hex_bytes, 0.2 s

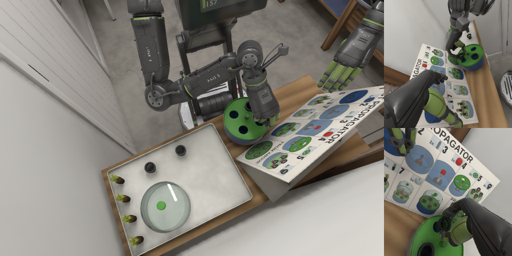R 170 676 306, 1 100 1, 47 0 -88, 32, tips 15 21 124, 24 69 125, 7 69 125, -10 41 59, -21 41 54. L 367 593 405, 1 100 -1, 61 0 80, 96, tips 15 12 123, 21 -106 124, 4 -106 125, -13 -107 122, -28 -104 102. Base. Camera 811, -9 93 37, 100 9 0

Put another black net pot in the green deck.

8007FF893800800800D12800800800800800800800800800800800800800800800800800800800800800000800800800800800800800800800800800800800800800800800800
